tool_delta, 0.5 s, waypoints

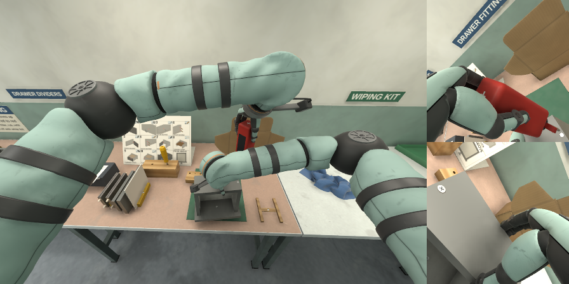R 27 437 341, 21 98 1, -9 1 100, 74, tips 12 -3 105, 18 84 105, 3 84 105. L 90 230 347, -2 100 0, 25 1 -97, 30, tips 30 -18 103, 15 -63 105, 3 -58 104. Base. Camera 631, 0 59 81, 100 0 0

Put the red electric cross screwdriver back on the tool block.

R500500503500499500485t504552492i499465499m500481499 L500499488500500500485t494458480i501533487m501512495 B500500500
